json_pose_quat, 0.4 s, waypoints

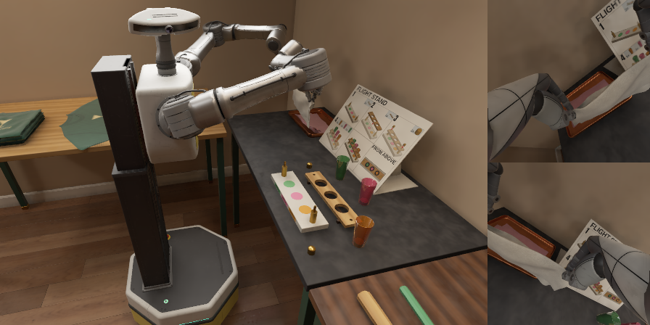R 644 112 211, 1 0 -100, 100 -4 1, 0, tips 18 48 132, 17 61 137, 7 49 68, -11 46 60. L 650 316 211, 0 0 -100, -100 3 0, 0, tips 18 -44 132, 18 -60 134, 7 -49 68, -12 -47 60. Base. Camera 89 -1027 670, 18 82 -54, 98 -22 0
{"right": {"position": [0.644, 0.112, 0.211], "rotation": [0.001, 0.721, 0.693, 0.003], "gripper": 0.000, "thumb": [0.018, 0.048, 0.132], "index": [0.017, 0.061, 0.137], "middle": [0.007, 0.049, 0.068], "ring": [-0.011, 0.046, 0.060]}, "left": {"position": [0.650, 0.316, 0.211], "rotation": [0.002, -0.697, 0.717, 0.000], "gripper": 0.000, "thumb": [0.018, -0.044, 0.132], "index": [0.018, -0.060, 0.134], "middle": [0.007, -0.049, 0.068], "ring": [-0.012, -0.047, 0.060]}, "base": [0.000, 0.000, 0.000]}

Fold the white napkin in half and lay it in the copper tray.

{"right": {"position": [0.643, 0.112, 0.212], "rotation": [0.001, 0.721, 0.693, 0.004], "thumb": [0.023, 0.085, 0.110], "index": [0.029, 0.010, 0.105], "middle": [0.007, 0.048, 0.068]}, "left": {"position": [0.648, 0.316, 0.212], "rotation": [0.001, -0.697, 0.717, 0.000], "thumb": [0.023, -0.082, 0.111], "index": [0.026, -0.022, 0.111], "middle": [0.007, -0.048, 0.068], "ring": [-0.011, -0.046, 0.060]}, "base": [0.070, 0.034, 0.043]}
